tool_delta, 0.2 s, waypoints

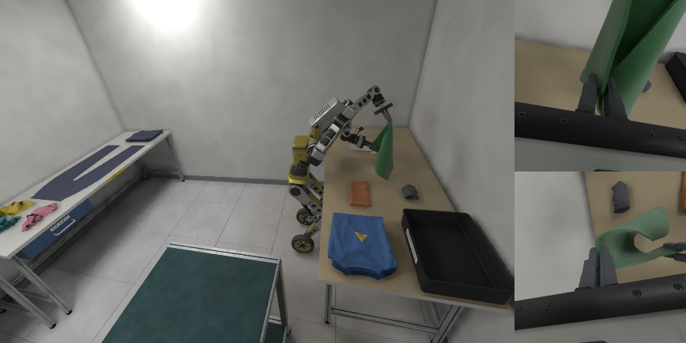R 765 657 1461, 41 80 -44, -84 52 17, 3. L 716 861 1514, 88 34 -35, -37 0 -93, 12. Base. Camera 1913, -7 54 84, 99 13 0

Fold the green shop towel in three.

R500500500500500500499 L492501496500500500500 B500500500
